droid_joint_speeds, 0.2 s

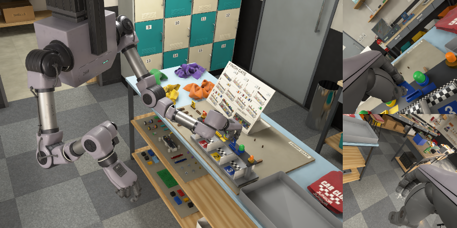R joints 9 18 125 16 -96 10, 481 -330 325, 0 0 -100, 100 0 0, 43, tips 15 18 124, 23 76 125, 5 76 125, -11 40 65, -27 38 59. L joints 35 -9 49 -56 -74 77, 635 306 203, 1 22 -97, -45 -87 -21, 0, tips 14 -40 125, 21 -53 126, 5 -55 125, -12 -43 56, -28 -40 51. Torso joints 783. Base. Camera 979 -952 1203, -40 72 -57, 86 51 4

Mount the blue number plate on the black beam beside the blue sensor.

[0.00, 0.00, 0.00, 0.00, 0.00, 0.00, 0.56, 0.000, 0.000, 0.000, 0.000, 0.000, 0.000, 0.000, 0.000, 0.000, 0.000, 0.000, 0.000, 0.000, 0.000, 0.000, -0.01, 0.00, -0.02, -0.04, 0.03, 0.05, 1.00, 0.000, 0.000, 0.000, 0.000, 0.000, 0.000, 0.000, 0.000, 0.000, 0.000, 0.000, 0.000, 0.000, 0.000, 0.000, 0.000, 0.000, 0.000, 0.00]
